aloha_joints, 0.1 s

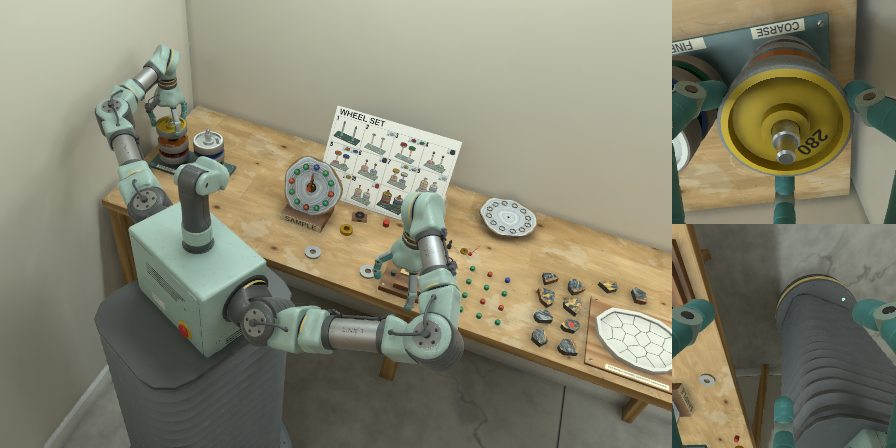R joints 143 63 -113 116 -104 128 16, 353 -331 312, 0 1 -100, -99 17 0, 110, tips 0 -63 147, 54 31 147, -54 31 147. L joints 109 76 -102 56 -132 122 73, 403 688 160, -1 0 -100, -70 71 0, 93, tips 0 56 147, 47 -26 146, -47 -26 147. Torso joints 363. Base. Camera -492 -802 1409, 55 46 -70, 70 -71 10
[1.910, 1.328, -1.784, 0.986, -2.301, 2.122, 1.267, 0.65, 0.000, 0.056, 0.147, 0.047, -0.026, 0.146, -0.047, -0.026, 0.147, 2.499, 1.099, -1.969, 2.028, -1.815, 2.239, 0.279, 0.77, 0.000, -0.063, 0.147, 0.054, 0.031, 0.147, -0.054, 0.031, 0.147, 0.363, 0.000, 0.000, 0.000]

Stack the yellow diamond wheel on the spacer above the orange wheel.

[1.865, 1.341, -1.767, 1.006, -2.267, 2.073, 1.304, 0.55, 0.000, 0.049, 0.147, 0.035, -0.020, 0.145, -0.035, -0.020, 0.146, 2.499, 1.101, -1.970, 2.029, -1.816, 2.239, 0.277, 0.77, 0.000, -0.064, 0.147, 0.055, 0.032, 0.147, -0.055, 0.032, 0.147, 0.363, 0.000, 0.000, 0.000]
